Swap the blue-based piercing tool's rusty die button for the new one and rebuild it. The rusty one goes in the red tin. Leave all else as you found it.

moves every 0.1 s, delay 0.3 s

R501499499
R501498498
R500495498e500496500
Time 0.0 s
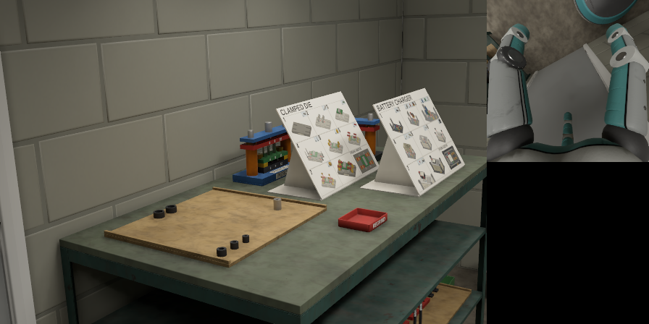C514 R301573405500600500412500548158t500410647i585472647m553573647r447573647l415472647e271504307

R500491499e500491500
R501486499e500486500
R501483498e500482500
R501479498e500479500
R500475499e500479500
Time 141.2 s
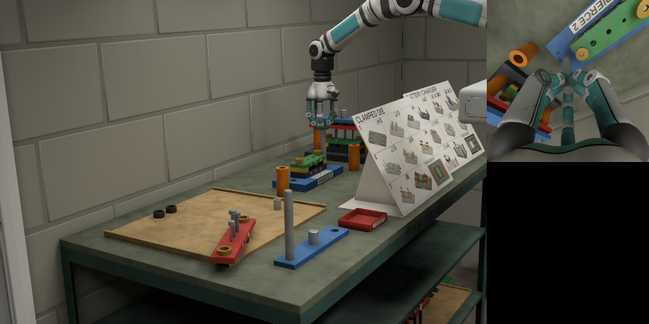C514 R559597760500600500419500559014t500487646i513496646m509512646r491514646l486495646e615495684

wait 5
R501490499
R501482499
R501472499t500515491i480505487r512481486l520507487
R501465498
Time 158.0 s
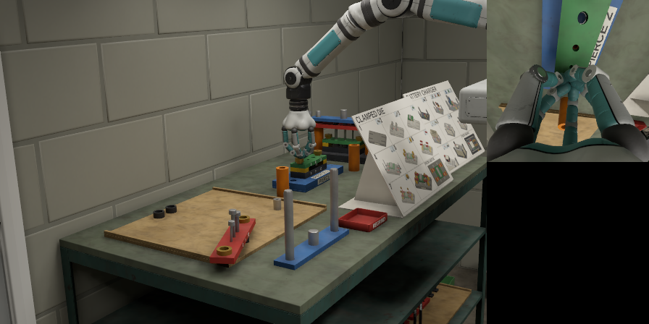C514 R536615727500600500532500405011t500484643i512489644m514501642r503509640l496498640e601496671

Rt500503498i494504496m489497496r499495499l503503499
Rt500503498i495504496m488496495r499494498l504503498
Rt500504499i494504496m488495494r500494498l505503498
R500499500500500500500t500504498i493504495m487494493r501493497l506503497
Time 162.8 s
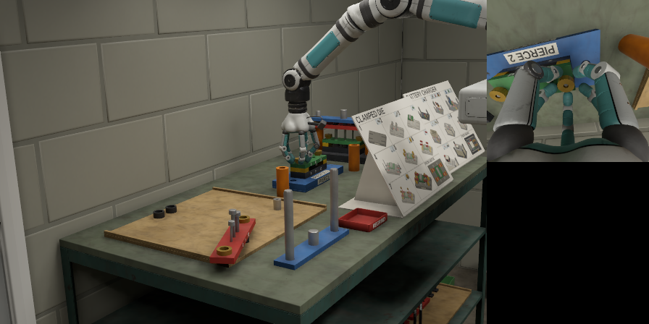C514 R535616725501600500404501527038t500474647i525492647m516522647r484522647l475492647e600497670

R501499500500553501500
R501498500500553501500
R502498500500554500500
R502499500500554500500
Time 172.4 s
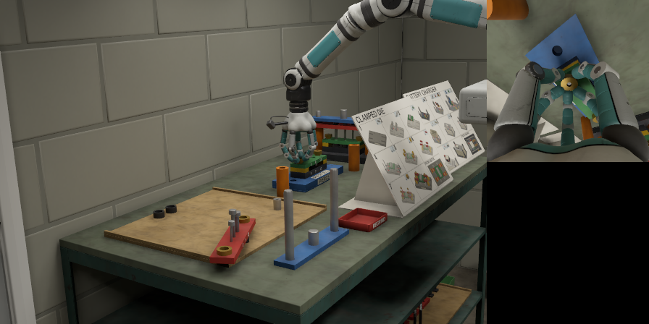C514 R536616725501600500561500580024t500478645i524492646m505520643r490514643l484500642e601496671

R498499500500554500500m499496499l505499497
R498499500500552501500l504500498
R499498501501550501500i500501500
R500498501501534501500m499496498l503501498
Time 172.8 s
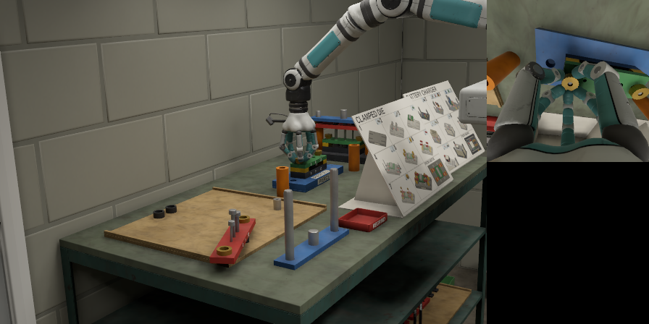C514 R536616725501600499599499511024t500478645i524491646m506520643r491514643l485499642e600496671

R500498501500513500500i499501500l503501498
R500498501500502500500m498497498
Rl502502499
Rt500498502i501500500m507499502r496503503l494493504
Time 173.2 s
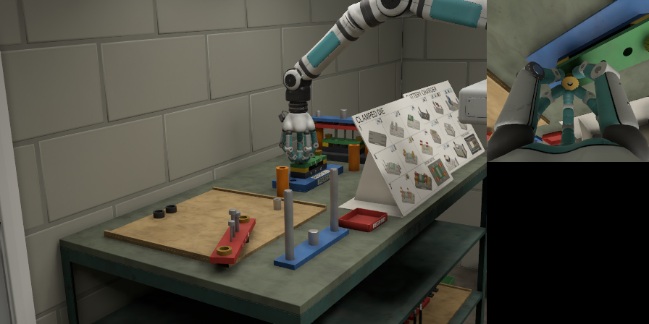C514 R535616725500600500589500454022t500478645i524492646m506518643r491513642l486499641e600496670

R501498501500498501500t500501502m508501503r495505504l493493505
R501499501500496501500t500503501r495505503l493494504
R501499500500495500500t500505500r497504502
R501499500500495500500t500508496i487504495m493489495r507490495l511503495
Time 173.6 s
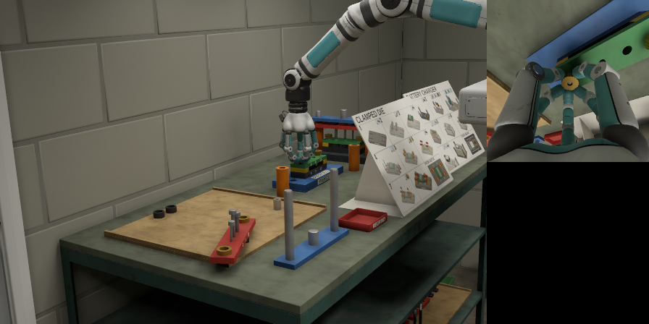C514 R535616725500600500589500453025t500477646i525492646m509519645r490514644l483497643e600496670

R501499500500491500500t500522485i467511479m481472478r520473478l532510479
R501499500500486500500t500534471i455515457m472460455r528462455l544514456
R501498499500472500500t500537466i453515450m472459447r528463450l543514452
R501497500500456501500t500532473i457513459m479461459r524467461l538510463
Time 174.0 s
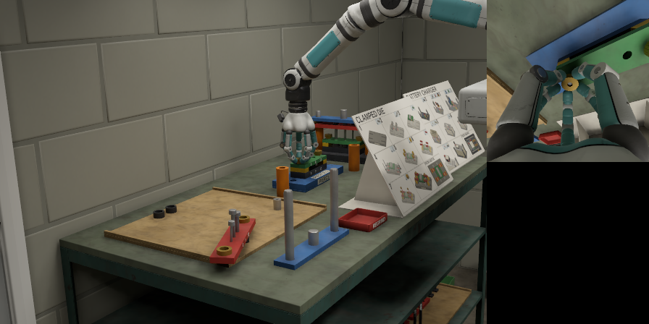C514 R535616725500600500592500460022t500482646i521493645m512518646r489514644l484495644e600496671

R500497500500448501500t500532473i456512459m486461463l537506465
R500497500500447500500t500535468i453512451m485458456r527465454l541507458
R499497501500447500500t500536466i452512447m485457453r528465451l542508454
R499497500500447500500m485456453l542509455
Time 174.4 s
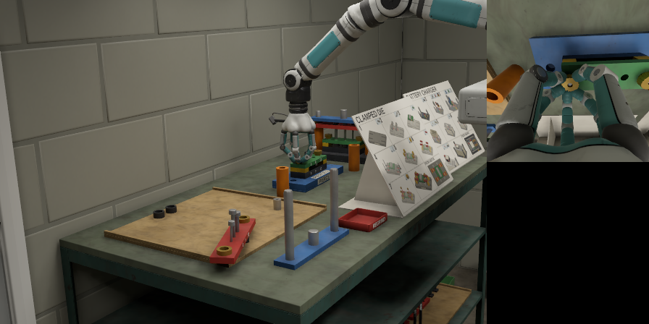C514 R536616725500600499600500510017t500483644i521496644m502518643r490511643l486498642e600496671

R498497500500446501500t500537466m486456453r527465452
R497497500500446500500i452512447
R497497499500446500500t499536466i452512446m487455453
R497497499500446500500
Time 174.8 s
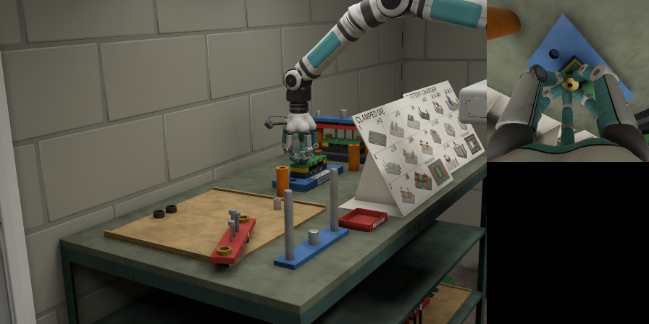C514 R536616725501600500563500578017t500484644i521496644m502518643r490511643l486498642e600496671

R496497498500447500500
R496497497500447500500t499537466i452512445m489455454r527466453l541509455
R496497497499446500500
R497497496499446500500t499536467m490454454r527466454
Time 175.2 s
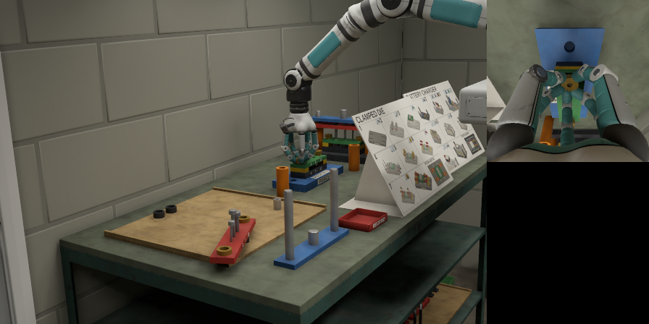C514 R536616726501600500487500599017t500483644i521496644m502518643r490511643l486498642e601497671

R497497495500446501500
R497497494500447501500t499537466i451512443m491454454
R498497494500448500500t498537466r527466455
R498497494500448500500t498536467m492453454r527467455
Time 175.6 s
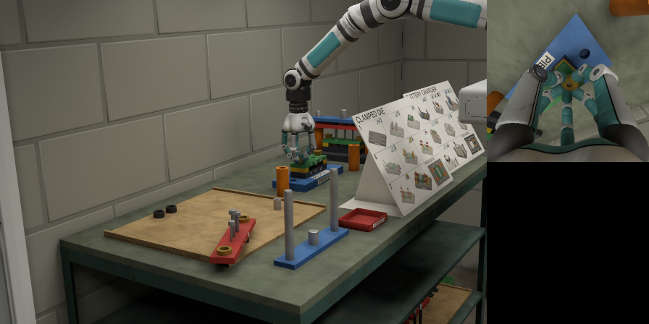C514 R536616727501600500419501559017t500483644i520495644m502517643r490511643l486498642e600497671

R499497493500448500500t498537467r527467456
R500497493500449500500t498537467i452513445m492454455
R501497493500449500500t498537466
R501497494499449500500t498537466
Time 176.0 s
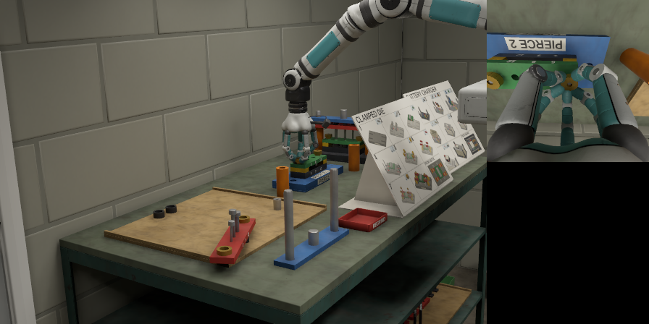C514 R535616727500600501401500485017t500482644i520494644m502517643r491511643l486497642e600496671

R502497494499449499500t498537466i452514446
R503497495500449500500t498538466i452514447m491454456
R503497495500449500500t498538466r525467457l542509455
R503497496500450500500t498538466l542508455
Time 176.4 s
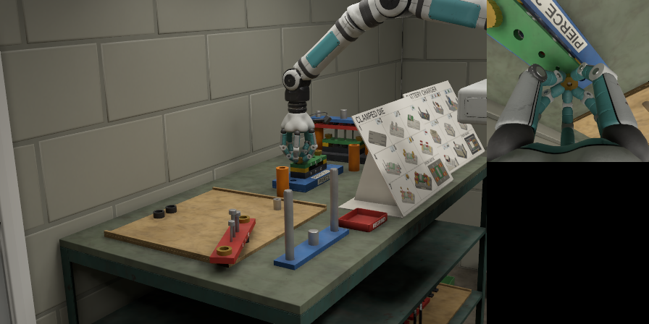C514 R535616726500600501440500420016t500482645i520493644m503516643r491511643l486497642e600496670

R503497497499450500500t498538465i452515446m490455456
R503497498499449500500t498538465i452516446r524468458
R503497500500455500500t498539466l541507456
R503497501500475500500t498539465r522468459
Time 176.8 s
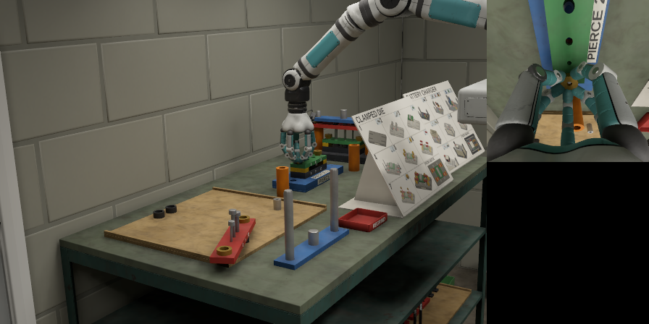C514 R535616725500600501512501401016t500481645i521491644m505515643r493510642l487497642e600496670

R502497501500492500500t498539465r521467459l541506456
Rt498539465i452519445m487457456r521467460l541505456
Rt498539465
R502499500500500500500t498539465i452520445r520467460l541504456
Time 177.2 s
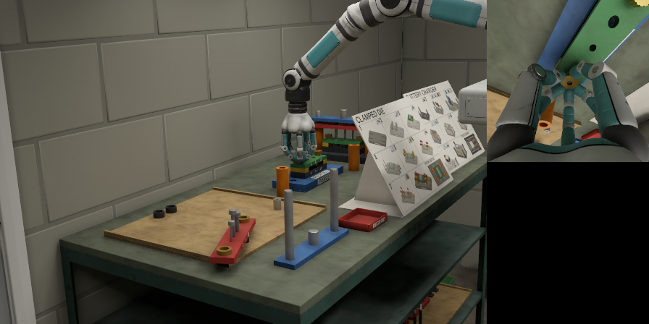C514 R535616724500600500559500419016t500481645i521489645m507514643r495510642l488498642e600496670

Rt498539465
Rt499539465r520467461l541503456
R502499501t499539465i452520444m486458457l541503457
Rt499532476i458517462m486463465r516473473l534505470
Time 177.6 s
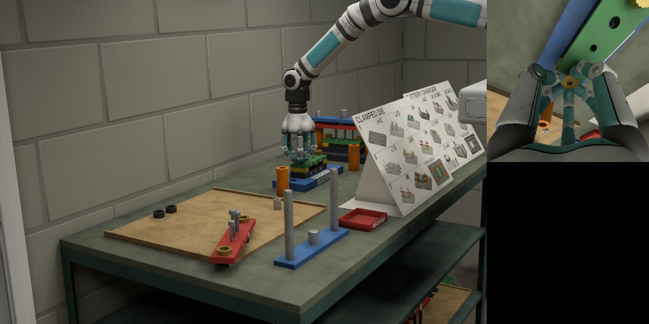C514 R535616724500600501560501420015t500481645i522489645m507514643r495510642l488497642e600496670

R502498502499503501500t500512494i482507491m494487493r506489493l514501492
R502497503499505501500t500499500i499500500m500499500r501500500l501500500
R502497503499506500500i500499500m501500500r500500499l500499500
R502498502500507500500t500499499i500500499l500500499
R502499502500511501500i500500499m501499499r501499498
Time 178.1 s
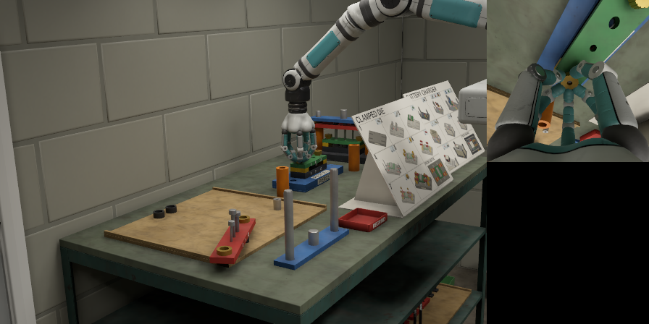C514 R535616724500600501559501419016t500480645i522489645m507515644r494511643l487497642e600496670

R502498501500517501500t500498500i501500500m502500499r500500499l500498499
R502498501500531500500i502500500r500500498l500498499
R502498501500544500500t500499500i501500500r500499498
R502499501500550500500l502498499
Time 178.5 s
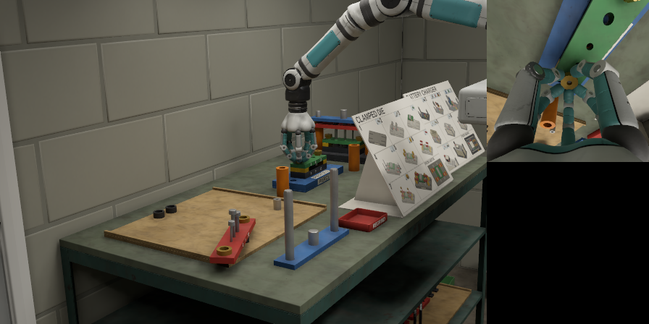C514 R535616725499600500550500414021t500478645i523488645m508517644r493513643l485498643e600496670

R502499500500551500500i498500500l502498498
R502499500500551500500l503498498
R502499500500551500500t500501500i497501500r501498499
R502500500499551500500l505498498
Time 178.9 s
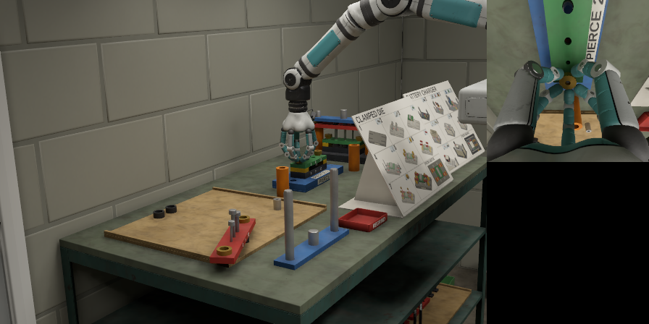C514 R535616725500600501494501400024t500476645i524488645m510517644r492514642l483496643e600495670

R502500499499551500500
R503500499500551500500t500502499r501498500
R503500498500551500500l506498498
R503500497499551500500l507498498
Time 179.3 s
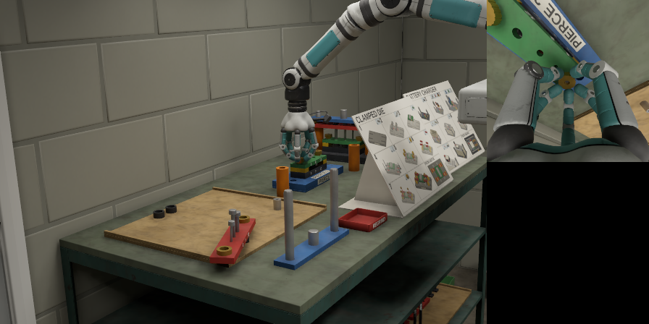C514 R535615725500600501426500432023t500476646i522489645m510517644r492513642l482496642e600496670

R503500497499552500500
R503501497499553500500t500502499l508499497
R502501496499554500500l509499497
R502501496499554500500l509498496
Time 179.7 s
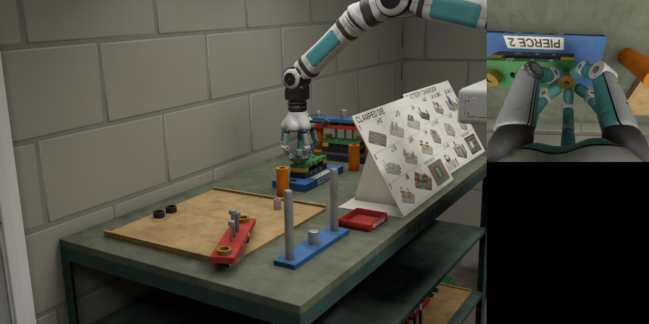C514 R535615726500600501400500503023t500476645i521489645m510517644r492513643l482496643e600496670

R501501496499553500500l510498496
R501501496499553500500r503497498
R500501496499554500500t500499500l510497495
R499501496499554500500r503496497l510497495
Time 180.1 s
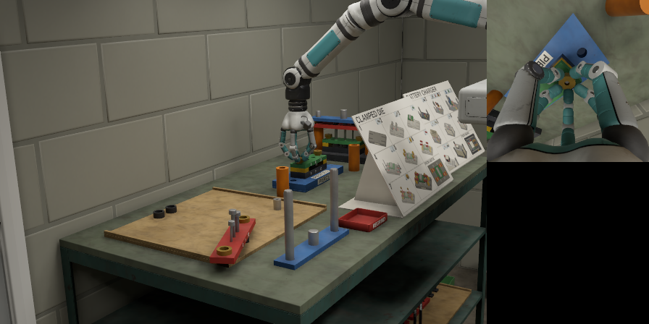C514 R535615726500600501433500574023t500477645i521489645m510517644r491514643l482497643e601496671

R499501496500553500500t500500501m499499500l510497496
R498501496500553500500r503495497l510497496
R497501497500553501500
R497501498500553501500r503495497
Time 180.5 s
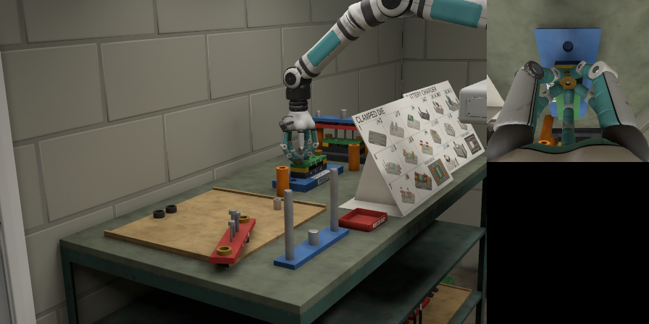C514 R536615726501600500507500600024t500477645i521489645m510517644r492514643l484497642e601496671

R498501498500554501500m499497499l508498497
R498501499500554501500m499496499l507499497
R498501499500553501500r504495497
R498501500500552500500m499495498l505500498
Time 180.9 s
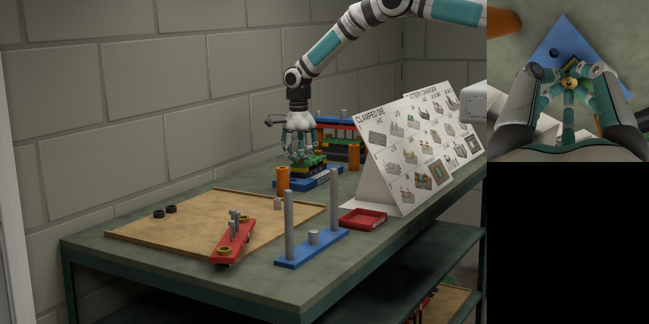C514 R536615725501600500576500565024t500478645i521489645m509519644r492514643l486495642e601496671

R499501500500552500500l504500498
R499501500501542501500m498495498r503495497l503500498
R500501500501521501500m498495497
Rl502501499
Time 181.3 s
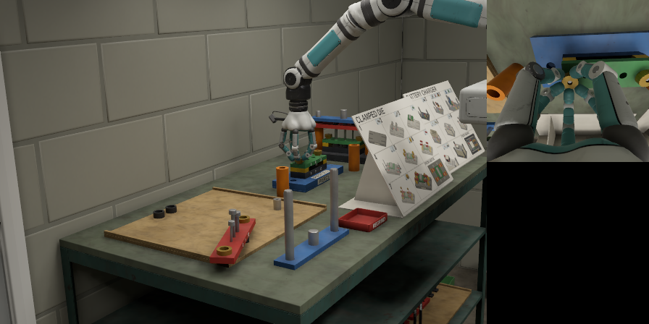C514 R536615725500600499600500490023t500478645i521489645m510519645r493513642l488495641e600496670

Rm497495497r502496498l501501499
R500500501500500500500l500502499
Rm497494497r501496498
Ri499502499l499502500
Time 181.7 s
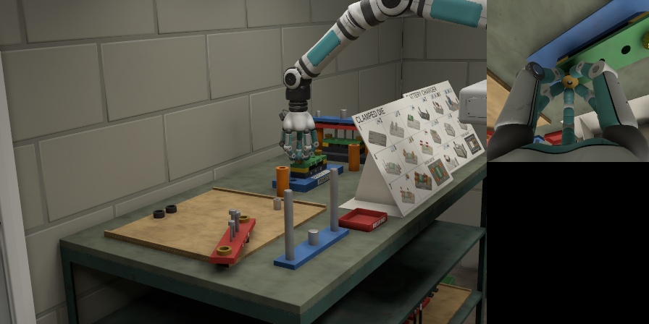C514 R535615725500600500588500453022t500478645i522488645m510518644r494512641l488494641e600496670

R500501501500498501500t500501501i503504501m505502502r494505504l491498505
R500501501500496501500t500503501i504504501m505503503r493506505l490497506
R501501500500495500500t500503501r494506505
R501500500500495500500t500502499i497502499m499497499r500499500l501500500
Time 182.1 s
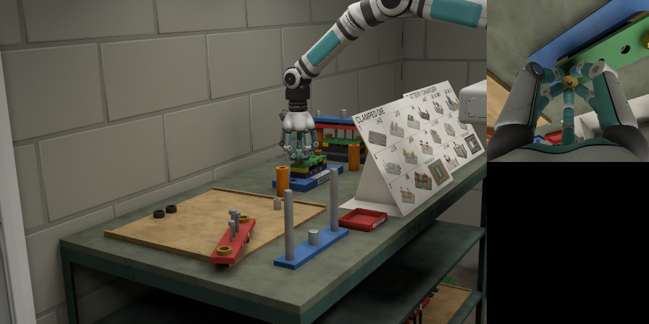C514 R535615725500600500588500453022t500478645i522488645m510518644r493512642l487495641e600496670

R501498499500493500500t500516491i476508487m486480487r514481487l523508487
R502498499500488500500t500530478i458513467m475465467r525466466l541513466
R501499499500478501500t500536469i455515454m472461453r527464454l542513456
R501498499500462501500l540512458
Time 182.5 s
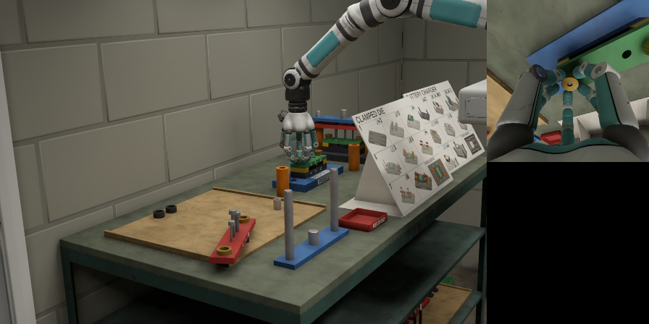C514 R535616725500600500591500458028t500480646i524492646m514520646r487517646l479493646e600496671

R502498500500451500500t500530476i463517465m475464461r525469463l535509468
R501498500500447500500t500528478i466519469m475465464r525470466l533507472
R501498500500447500500t500531474i463520463m473463457r527467459l537508465
R500498500500447500500t500534469i460521455m472460449r528464451l540508458
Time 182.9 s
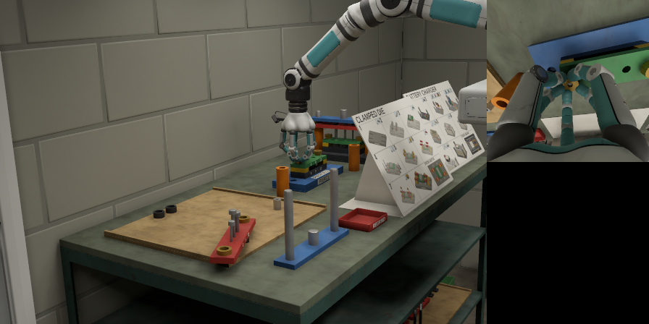C514 R535616725499600499600500492019t500484644i516490643m512517645r490512644l487497642e601496671

R499498500500446501500t500536467i459522452m471459445r529463447l542509455
R499498500500446501500i459522453
R499498500501447501500t500535468l542508455
R498499501501447501500t500534469r532466448l541510456
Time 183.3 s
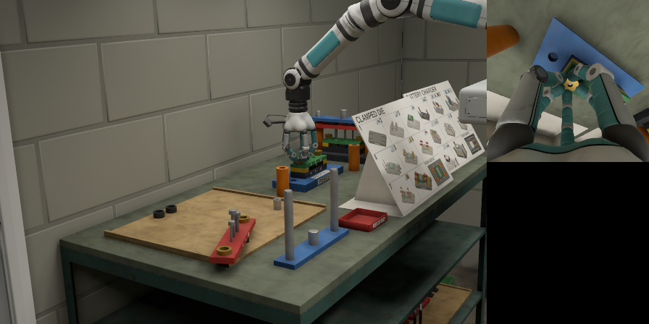C514 R536616725501600499575500566019t500484644i516490643m512517645r489512644l487497642e600497671

R499501500500447500500t500529473i458512452m480457449r534470449l540518451
R500501501500446500500i458506453m486455451r535475452l538522451
R503499503501446501500t500526477i462501459m495456457r536480457l536524453
R502499504501447501500t500525477i463501460m496456458r536480458l535525454
